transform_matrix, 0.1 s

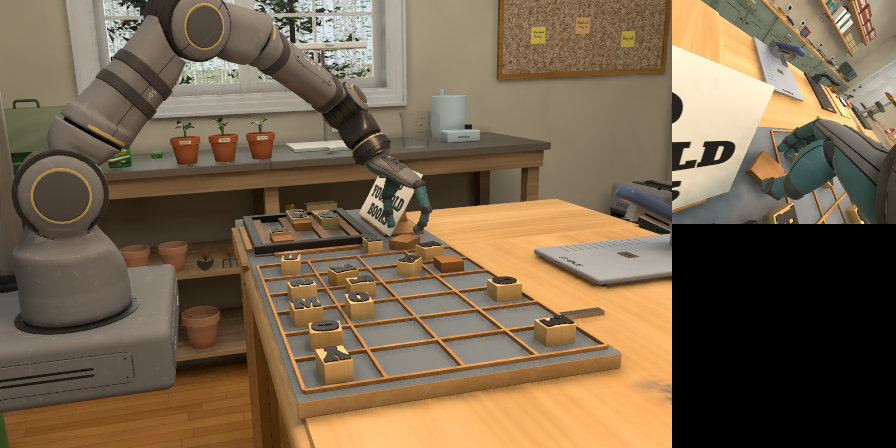R 548 132 59, 0 0 -100, 66 -75 0, 39, tips 12 14 105, 18 65 106, 4 65 106. Base. Camera 224 -803 297, 21 95 -23, 97 -23 -4
matrix: 0.753 0.658 -0.003 0.548 0.658 -0.753 0.002 0.132 -0.001 -0.004 -1.000 0.059; gripper: 0.039; thumb: 0.012 0.014 0.105; index: 0.018 0.065 0.106; middle: 0.004 0.065 0.106
base: 0.000 0.000 0.000

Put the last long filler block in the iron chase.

matrix: 0.748 0.664 0.001 0.548 0.664 -0.748 -0.006 0.130 -0.004 0.005 -1.000 0.042; gripper: 0.042; thumb: 0.012 0.012 0.105; index: 0.018 0.067 0.106; middle: 0.004 0.067 0.106
